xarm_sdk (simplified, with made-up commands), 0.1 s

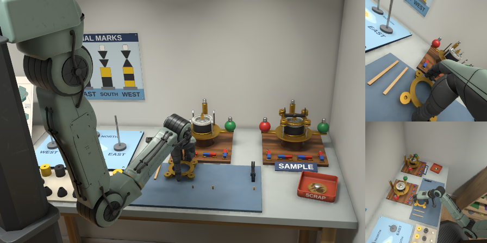R 543 83 33, 0 0 -100, 85 52 0, 103, tips 19 -5 149, 31 117 150, 8 117 150, -13 48 80. Base. Camera -397 -781 878, 66 59 -46, 64 -76 -6
arm.set_servo_cartesian([543.0, 83.4, 33.3, -179.9, -0.1, 121.6])
arm.set_gripper_position(763)
arm.move_thumb(19.0, -5.4, 148.8)
arm.move_index(31.0, 117.2, 150.0)
arm.move_middle(8.0, 117.0, 149.9)
arm.move_ring(-13.3, 48.0, 79.5)
base.move(0.0, 0.0, 0.0)

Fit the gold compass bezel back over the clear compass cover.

arm.set_servo_cartesian([543.0, 83.4, 33.1, -180.0, 0.0, 121.5])
arm.set_gripper_position(749)
arm.move_thumb(19.0, -4.4, 148.8)
arm.move_index(31.0, 115.2, 150.0)
arm.move_middle(8.0, 115.0, 149.9)
arm.move_ring(-13.3, 48.0, 79.6)
base.move(-0.1, 0.0, 0.0)
